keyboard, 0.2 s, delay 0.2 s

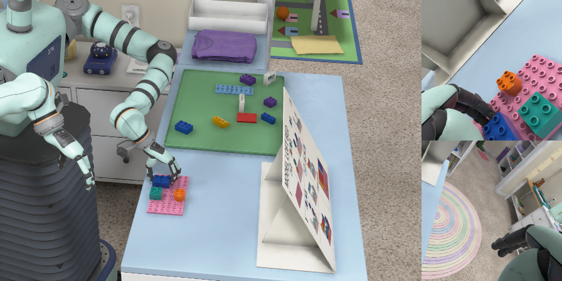R -274 933 1146, 0 100 0, 77 0 -64, 81, tips 13 -10 103, 18 89 104, 3 90 105. L -105 1174 1432, -3 100 -2, -99 -3 10, 42, tips 13 -12 104, 17 -66 106, 3 -66 106. Base. Camera 1204, 2 59 81, 100 -3 0

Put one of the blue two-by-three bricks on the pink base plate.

L> a1 f7 x15 thumb 0 -1 -1 middle 0 1 -1
